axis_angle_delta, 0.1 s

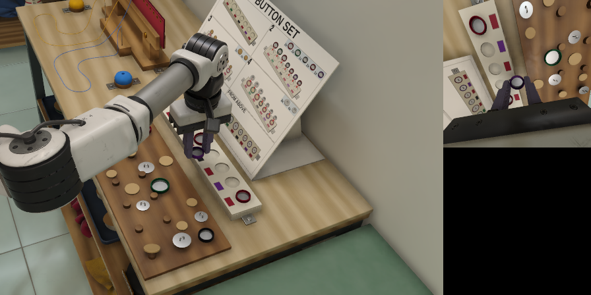R 748 113 66, 0 1 -100, -90 -44 0, 29. Camera 716 -663 774, 8 74 -67, 100 -2 10

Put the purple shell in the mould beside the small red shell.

position: 3.8 -2.2 0.0; rotation: -0.35 -0.93 0.07 0.4; gripper: 2.0
